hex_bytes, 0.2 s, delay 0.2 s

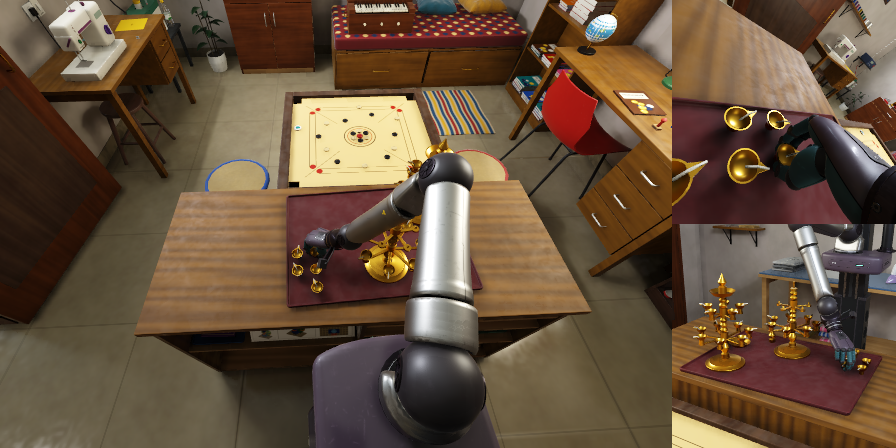R -71 915 522, -6 100 4, -83 -7 55, 12, tips 15 34 123, 24 60 125, 6 60 124, -10 40 61, -21 40 55. Base. Head -6 54. Camera 1716, 0 81 58, 100 0 0

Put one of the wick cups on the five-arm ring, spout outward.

7FB7FB7A6800800800FFF8008008008008008008008008008008008007FC8067F0800800800800800
